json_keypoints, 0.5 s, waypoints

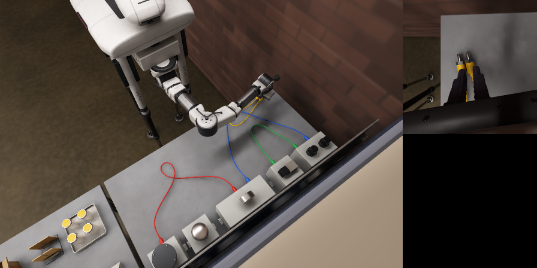R 526 435 56, -18 31 -93, 96 27 -10, 13. Base. Camera 1042 -269 1177, -40 22 -89, 55 83 -5
{"arm": {"points": [548.7, 398.3, 168.3, 510.9, 430.6, 57.8, 542.1, 439.2, 54.5]}, "base": [0.0, 0.0, 0.000]}

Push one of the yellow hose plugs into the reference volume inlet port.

{"arm": {"points": [548.1, 412.9, 139.8, 506.0, 444.2, 30.7, 537.0, 452.8, 26.0]}, "base": [0.1, 0.0, 0.000]}
